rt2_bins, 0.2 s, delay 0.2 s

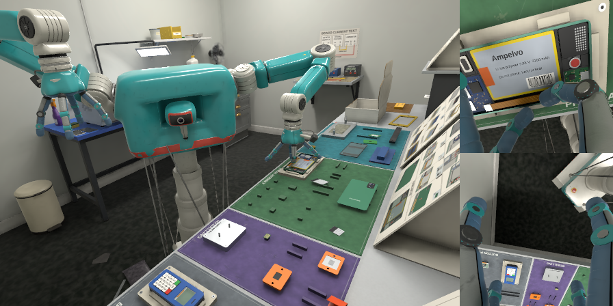R 370 -296 289, 1 0 -100, 0 100 0, 126, tips 0 -73 123, 72 0 123, 0 72 123, -72 0 123. L 297 347 25, 1 0 -100, 91 -42 1, 14, tips 0 14 112, 96 0 109, 0 -14 111, -93 0 111. Base. Camera 1071 -145 447, -88 29 -39, 34 94 -7

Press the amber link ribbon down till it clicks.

0 128 128 128 128 128 128 0 128 128 128 128 128 128 128 128 128 128 128 128 126 130 128 127 128 89 227 128 128 128 128 128 128 128 128 128 128 128 128 128 128 128
